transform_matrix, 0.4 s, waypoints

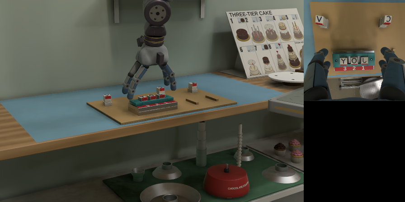R 814 122 72, 25 -11 -96, -26 -96 5, 126, tips 18 -73 147, 18 73 146, -18 75 146, -18 -75 146. Base. Camera -111 1034 379, 68 -68 -26, -71 -71 -1
matrix: 0.933 -0.262 0.245 0.814 -0.241 -0.964 -0.114 0.122 0.267 0.048 -0.963 0.072; gripper: 0.126; thumb: 0.018 -0.073 0.147; index: 0.018 0.073 0.146; middle: -0.018 0.075 0.146; ring: -0.018 -0.075 0.146
base: 0.000 0.000 0.000

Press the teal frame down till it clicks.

matrix: 0.959 -0.265 0.105 0.806 -0.257 -0.963 -0.083 0.124 0.123 0.052 -0.991 0.071; gripper: 0.109; thumb: 0.018 -0.065 0.147; index: 0.018 0.060 0.147; middle: -0.018 0.059 0.147; ring: -0.018 -0.060 0.147
